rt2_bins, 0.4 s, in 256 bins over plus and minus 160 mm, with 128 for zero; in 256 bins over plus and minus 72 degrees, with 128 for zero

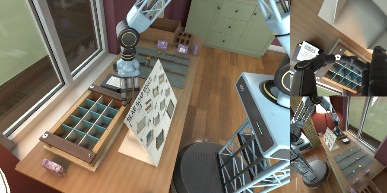R 674 -90 165, 0 1 -100, -31 95 1, 12, tips 0 -21 158, 30 110 169, 0 15 160, -30 101 174. Base. Camera 549 500 726, 4 -70 -72, -99 -12 6

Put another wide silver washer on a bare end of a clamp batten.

0 129 133 109 127 128 132 255 128 128 128 128 128 128 128 128 128 128 128 128 128 128 128
